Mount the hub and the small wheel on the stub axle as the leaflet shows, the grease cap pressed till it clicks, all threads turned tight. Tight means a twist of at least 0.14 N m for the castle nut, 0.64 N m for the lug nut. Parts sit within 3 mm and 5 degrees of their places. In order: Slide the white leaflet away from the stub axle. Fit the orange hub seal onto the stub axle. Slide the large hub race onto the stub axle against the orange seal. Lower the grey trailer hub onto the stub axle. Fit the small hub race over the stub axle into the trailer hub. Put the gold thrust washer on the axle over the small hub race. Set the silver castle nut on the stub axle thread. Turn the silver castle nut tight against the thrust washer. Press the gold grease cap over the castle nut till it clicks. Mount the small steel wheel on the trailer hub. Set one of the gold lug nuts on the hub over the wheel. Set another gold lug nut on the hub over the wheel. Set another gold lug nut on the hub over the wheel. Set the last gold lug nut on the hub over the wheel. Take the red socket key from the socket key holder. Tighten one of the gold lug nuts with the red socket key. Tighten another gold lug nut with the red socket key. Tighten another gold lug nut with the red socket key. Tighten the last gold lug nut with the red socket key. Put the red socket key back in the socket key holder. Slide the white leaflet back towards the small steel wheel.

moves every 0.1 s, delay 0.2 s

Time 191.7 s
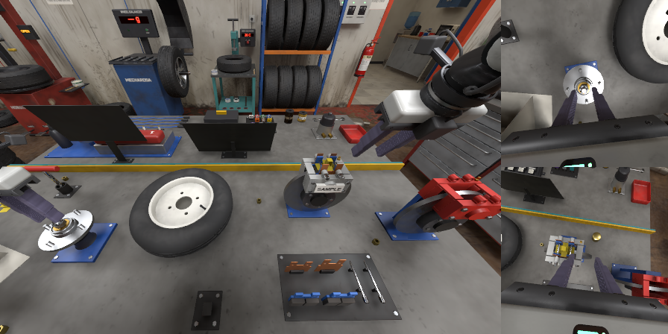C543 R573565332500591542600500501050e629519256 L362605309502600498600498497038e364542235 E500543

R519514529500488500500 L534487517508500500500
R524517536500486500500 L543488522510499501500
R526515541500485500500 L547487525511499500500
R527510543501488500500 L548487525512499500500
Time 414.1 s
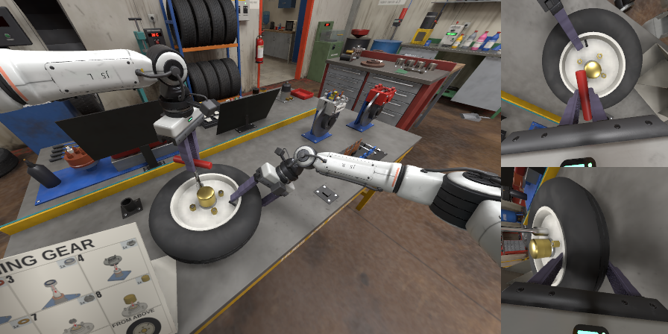C543 R494625335430571491571570509094e594558291 L458587342496600502467501406021e406516289 E500543

L499500499499517501500
L499500499499517501500
L499500499498517501500
L499500499498517501500
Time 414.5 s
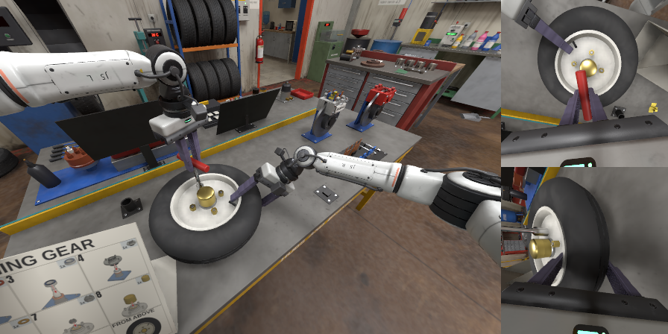C543 R494625335430571491571570509094e594558291 L458587342496600503440500420021e405518289 E500543

L499500499499516501500
L499500499499516501500e501498500
L499500499499517501500
L499499499498520501500
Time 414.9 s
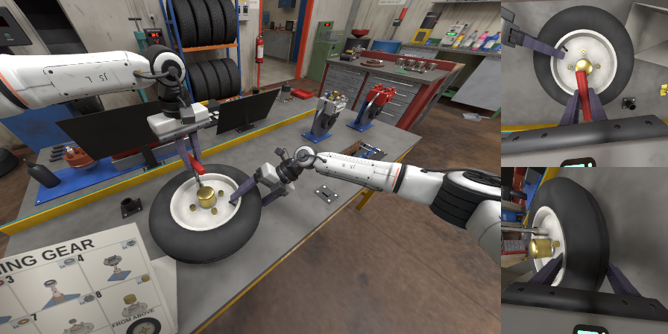C543 R494625335430571491571570509094e594558291 L458587342497600503424499435021e405518289 E500543

L499499499498532501500
L500499499498544501500
L500499499498550501500
L500500499498550500500
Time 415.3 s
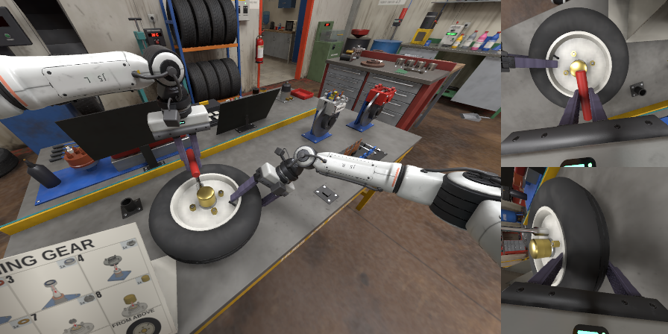C543 R494625335430571491571570509094e594558291 L458587342498600503403498476021e404520289 E500543

L500500499498540500500e500501500
L500500499498527501540
L501499499499515501540
L500499499499506501540
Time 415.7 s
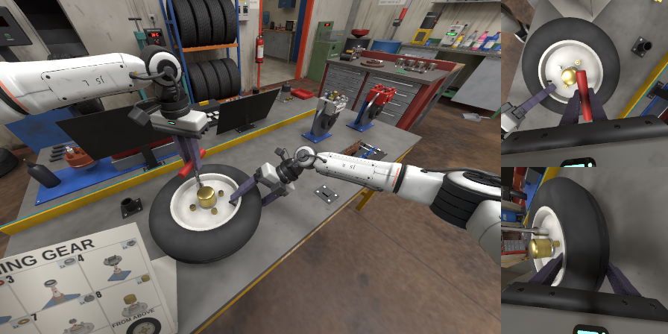C543 R494624335430571491571570509094e594558291 L458587342500600503408498540021e403521289 E500543

L500499499499502500540
L500500499499500500531
L500500500
hold
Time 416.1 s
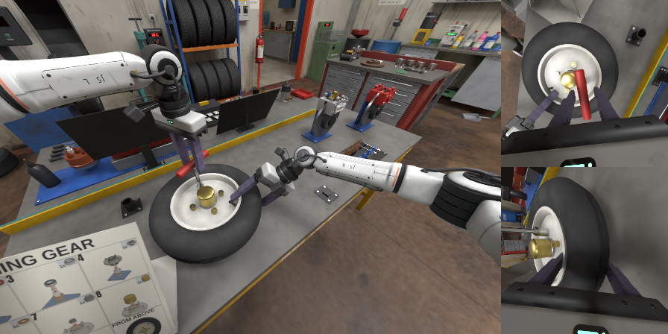C543 R494624335430571491571570509094e594558291 L458586342499600502413498549061e403521289 E500543

hold
hold
hold
L500485500500487500500
L500471500500471500500
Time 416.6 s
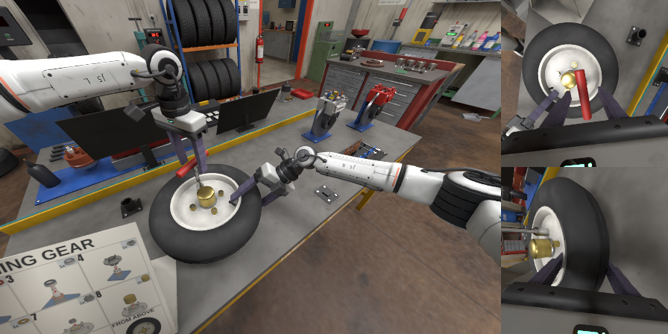C543 R494624335430571491571570509094e594558291 L458586342499600501412498548067e404521289 E500543

L500478500500458500500
L500493500500448500500
L500500500500444500500e503492499
L500500499500443500500
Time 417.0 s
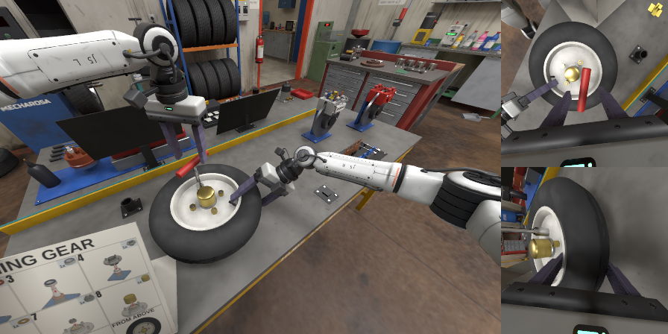C543 R494624335430571491571570509094e594558291 L458578342498600501400498501067e405516289 E500543

L500500499500443500500
L500501500500443500500
L500500500500443500500e502493498
L500500500500443500500
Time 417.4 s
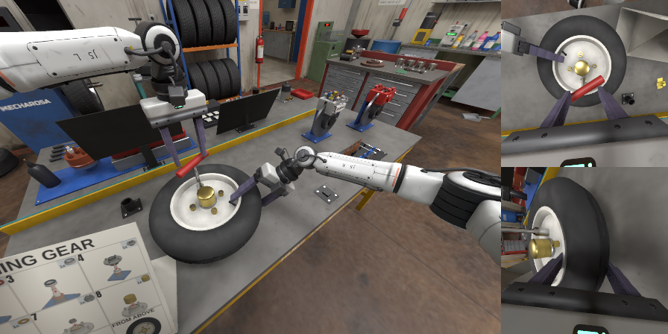C543 R494625335430571491571570509094e594558291 L458578342498600499435498424067e406514289 E500543

L500499500500443500500
L501500500500443500500
L501500500501443500500e500492497
L500500500501443500500
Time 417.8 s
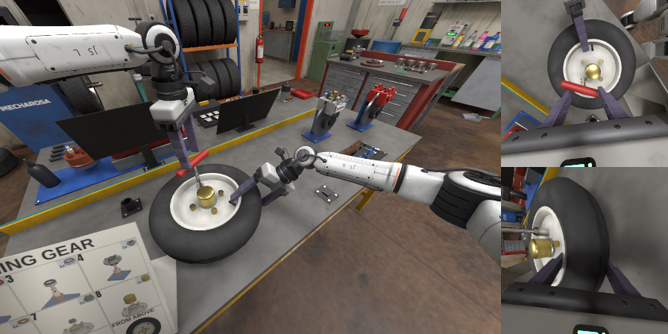C543 R494624335430571491571570509094e594558291 L458578342499600498516498401067e407511288 E500543

L500500500500443500500
L500500500500443499500e500491496
L501500500500443500500
L500500500500443500500
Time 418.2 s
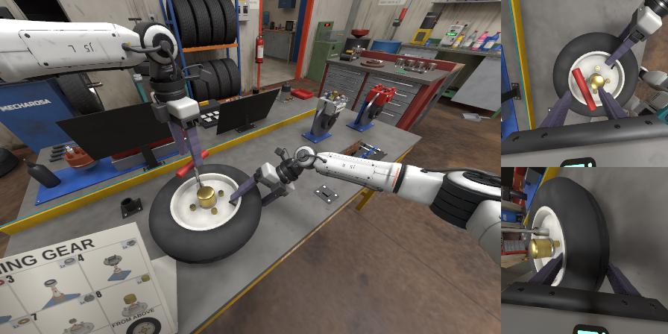C543 R494625335430571491571570509094e594558291 L458578342500600498580499440067e407509287 E500543

L500500500500443500500
L500500500500443500500
L500500501500443500500e505488496
L500500500500443500500
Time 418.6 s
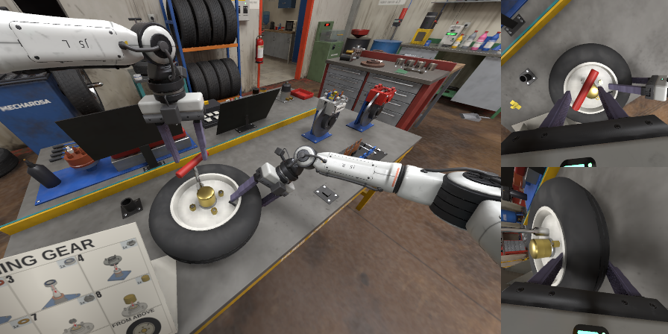C543 R494625335430571491571570509094e594558291 L458578342502600499597498523067e408505285 E500543

L500500500500443500500
L500500500500444500500
L500499500500443500500e503496499
L500500500500445500500
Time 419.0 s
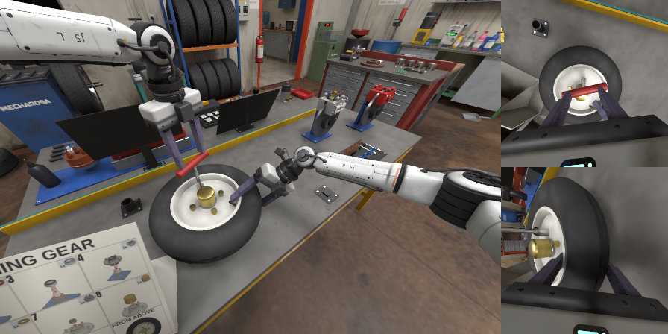C543 R494625335430571491571570509094e594558291 L458579342502600501545498589067e410500284 E500543

L499500500500456500500
L500500500500469500500
L500500500500483500500
hold
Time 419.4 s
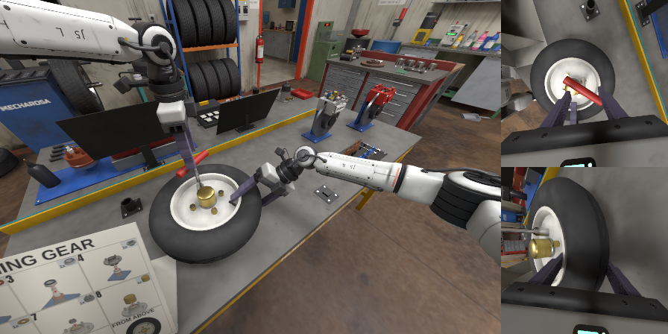C543 R494625335430571491571570509094e594558291 L458578342500600502463498593067e412497283 E500543

hold
L500508500498501500500
L501516500
L501521500498500500500
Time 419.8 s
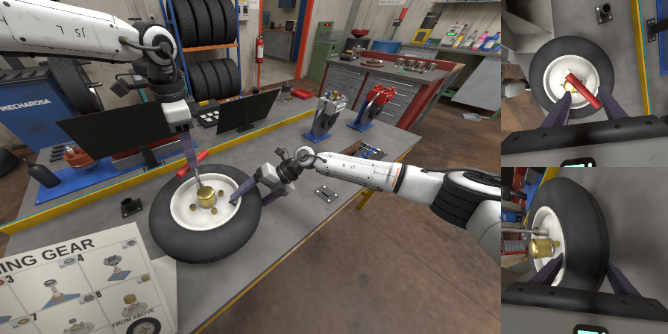C543 R494625335430571491571570509094e594558291 L458579342500600502455498589067e412497283 E500543

L500521500499502500460
L499513500500512500460
L499503500501524500460
L500499500500537500500
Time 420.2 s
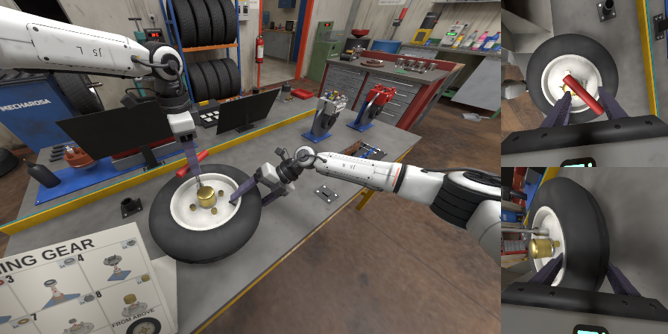C543 R494624335430571491571570509094e594558291 L458587342500600499458501591067e412501286 E500543

L500499500500547501460
L500499501500552501460
L500499500500553501490
L500498500500553501473e497504501
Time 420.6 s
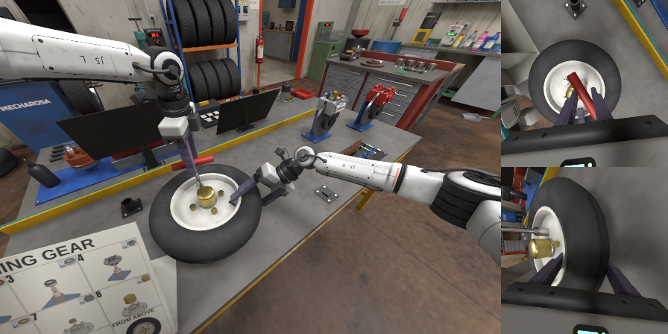C543 R494625335430571491571570509094e594558291 L458587342499600500508500600027e411504286 E500543

L500498500500553501500
L500498500500553501500
L499498501501553501500
L499499501501553501500
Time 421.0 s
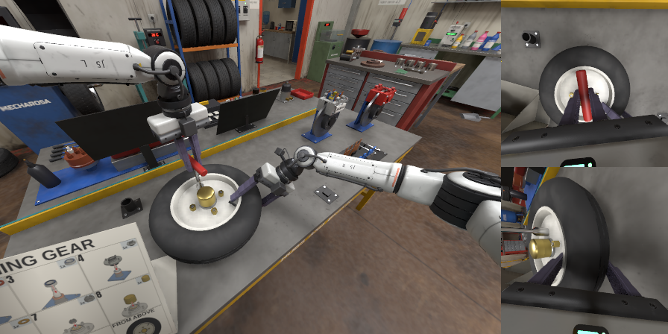C543 R494625335430571491571570509094e594558291 L458587342498600501578501563021e409507287 E500543

L499499501501553502500
L500499501501553502500e498503500
L500499501500553502500
L500499501500553502500
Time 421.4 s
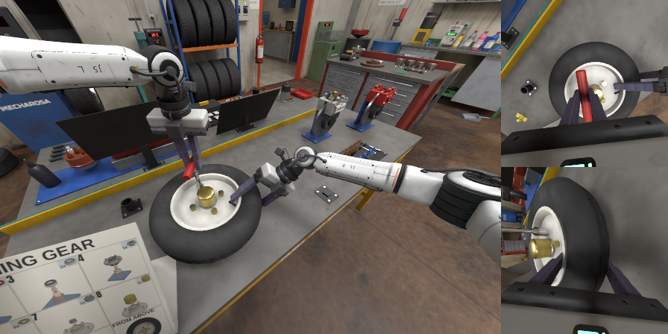C543 R494625335430571491571570509094e594558291 L458587342499600503597502477021e406511287 E500543

L499499500501553502500
L499499500501553502500
L500499500500553502500e497505500
L500499500500553502500
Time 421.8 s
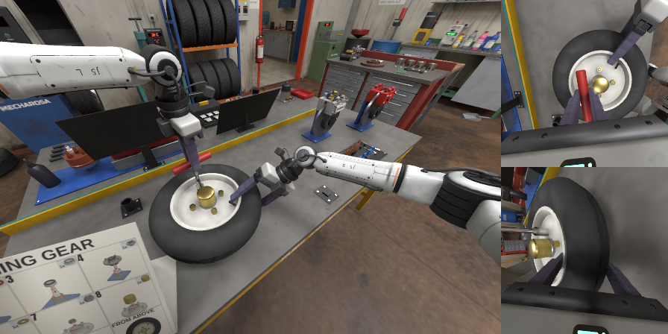C543 R494624335430571491571570509094e594558291 L458586342500600504550504414021e404514287 E500543

L499499500500553502500
L499499500500553502500e500503501
L499500500501553502500
L499500500501553502500
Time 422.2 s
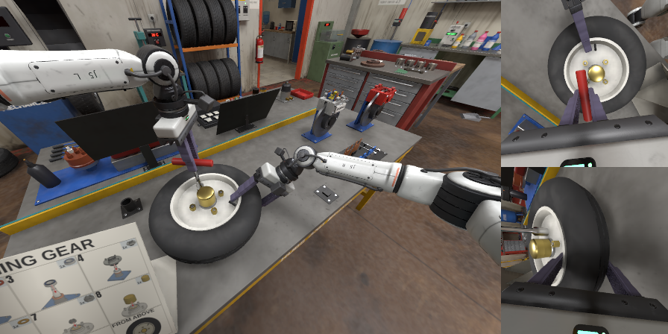C543 R494625335430571491571570509094e594558291 L458586342502600504482504402021e403516288 E500543

L499500500501553503500
L499500500501553503500
L499500500501553502500e502502502
L499500501501553502500
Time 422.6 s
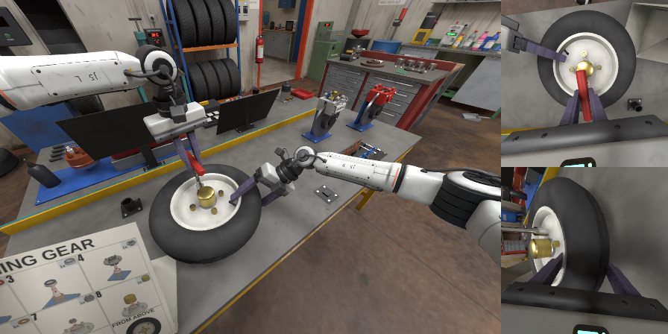C543 R494625335430571491571570509094e594558291 L458586342503600502416504445021e402519288 E500543

L499499501501551502500
L499499501501541502500
L499499501501528502540
L500499500501515501540
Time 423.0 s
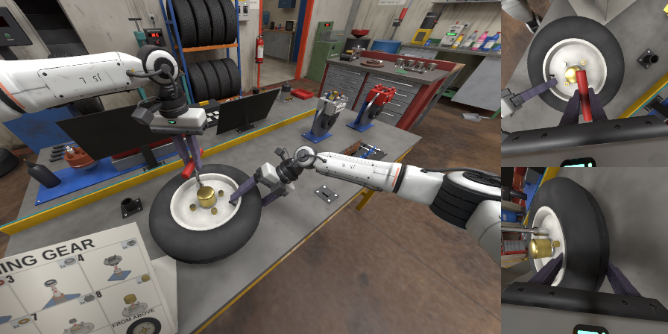C543 R494625335430571491571570509094e594558291 L458587342503600500402503522021e403521289 E500543

L500500500501506501540
L500500500501501501540
L500500501501500501540
L500500500500500500524
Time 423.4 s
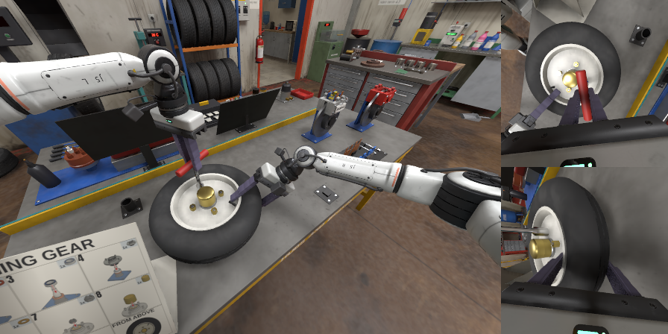C543 R494625335430571491571570509094e594558291 L458586342502600500412502548021e403522289 E500543

hold
hold
hold
hold
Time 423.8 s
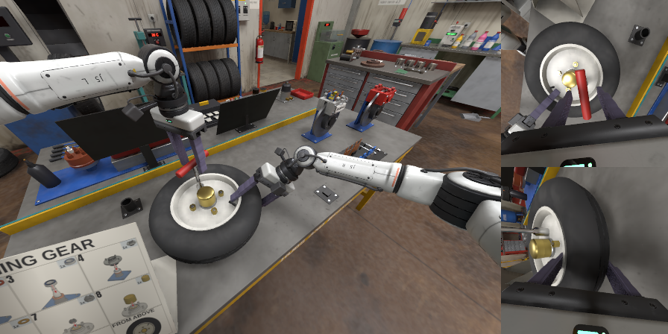C543 R494625335430571491571570509094e594558291 L458586342502600500412502548061e403522289 E500543

hold
hold
hold
L500484500500486500500
L500471500500471500500e504481497
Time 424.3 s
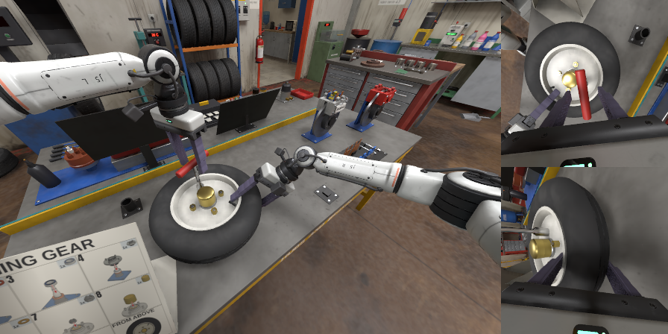C543 R494625335430571491571570509094e594558291 L458586342502600500412502548066e403522289 E500543

L501478500500458500500
L500493499500448500500
L499500500500444500500
L500500500500443500500
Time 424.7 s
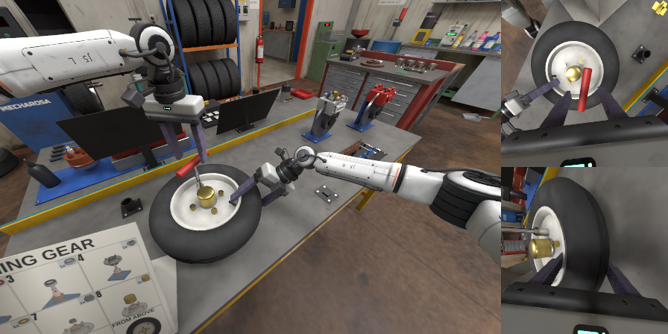C543 R494625335430571491571570509094e594558291 L458578342501600501400501500066e404516288 E500543

L500500500499443500500e504492499
L500500500499443500500
L500500501500443500500
L500501500500443500500
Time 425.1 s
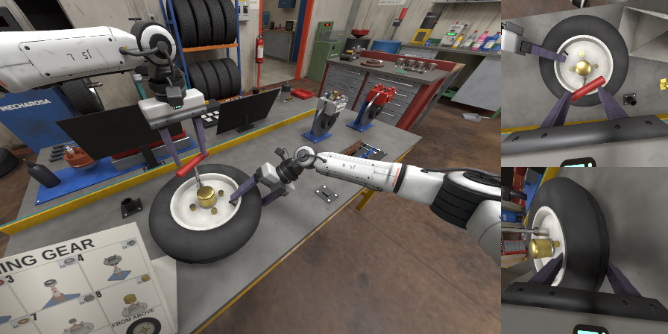C543 R494624335430571491571570509094e594558291 L458578342500600501436501424066e405512288 E500543

L499500500501443500500e502491498
L500499500501443500500
L500500499500443500500
L500500500500443500500
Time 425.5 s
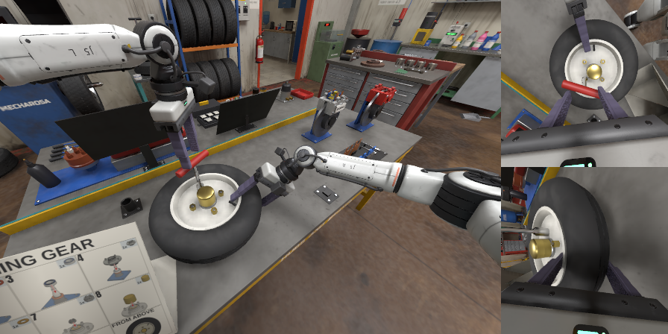C543 R494625335430571491571570509094e594558291 L458578342499600501506501400066e406510287 E500543

L500500500500443500500e505491498
L500500500500443500500
L500500500500443500500
L500500499500443500500
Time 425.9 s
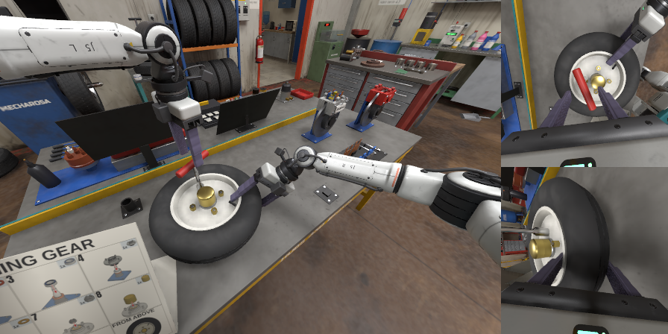C543 R494625335430571491571570509094e594558291 L458578342498600499586501450066e409506287 E500543

L500500500501443500500e503490496
L501500500501443500500
L501500500500443500500
L500500500500443500500
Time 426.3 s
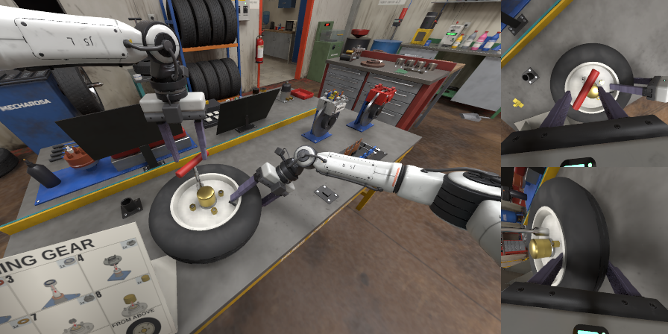C543 R494624335430571491571570509094e594558291 L458578342499600499597501524066e410504286 E500543

L500500500500443500500e505489496
L500500499500443500500e502494498
L500499500500443500500
L500500500500445500500
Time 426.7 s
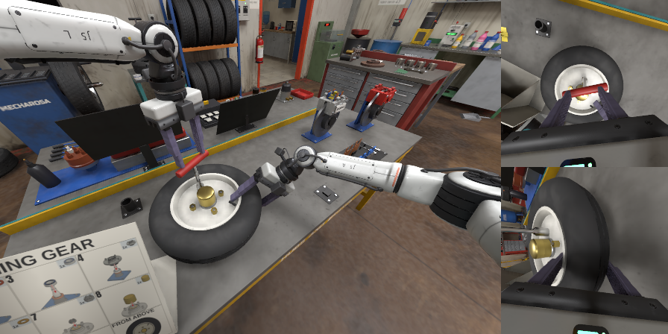C543 R494625335430571491571570509094e594558291 L458578342500600499534501594066e412499284 E500543

L500500500500456500500
L500500500500469500500
L500500500500484500500
L500500500500495500500
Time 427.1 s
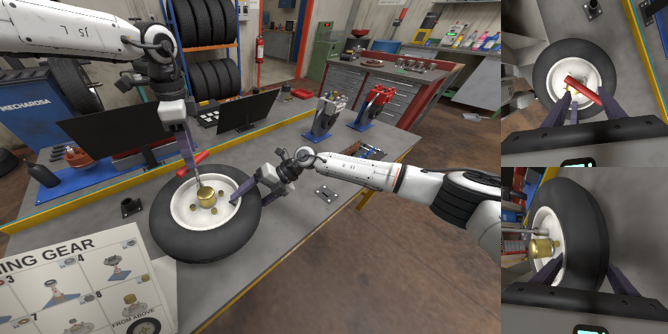C543 R494625335430571491571570509094e594558291 L458578342501600499467501595066e412497283 E500543

hold
hold
L500508501
L500517501500500501500
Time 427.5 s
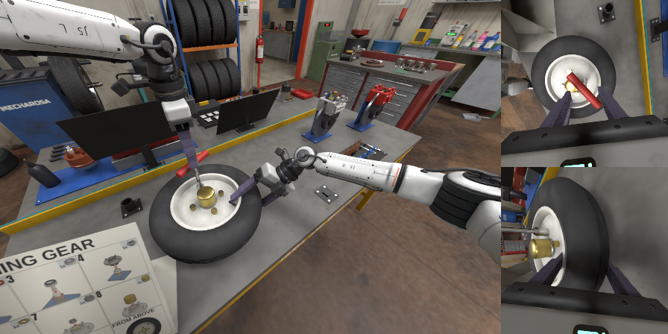C543 R494625335430571491571570509094e594558291 L458578342501600500454501589066e413496283 E500543

L500522500
L501521500500502500460
L500512500501512500460
L499503500501524500460
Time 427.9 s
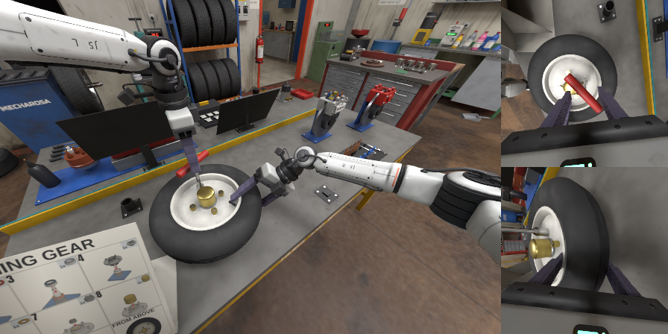C543 R494625335430571491571570509094e594558291 L458586342500600499454501589066e413499285 E500543

L500499500501537500460
L500499500500548500490
L500499500500552500490
L500498501501553499475
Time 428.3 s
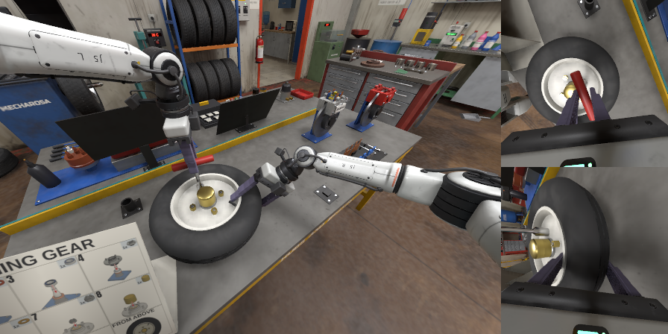C543 R494625335430571491571570509094e594558291 L458587342500600501487499599026e411501285 E500543

L500498500501553499500
L501499500500552500500
L500499500500552500500e498506502
L500499500501553500500
